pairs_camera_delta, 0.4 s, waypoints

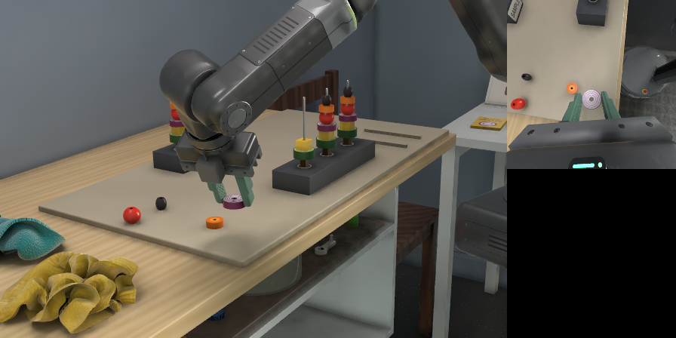R -30 40 1106, 21 68 70, 93 9 -36, 36. Base. Camera 461, -3 -95 -31

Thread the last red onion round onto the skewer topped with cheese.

position x=+35 y=-71 z=+53 rotation rx=+0.2 ry=+0.1 rz=-0.1 grip=-1 | base forward=+0 left=+0 turn_left=+0.0
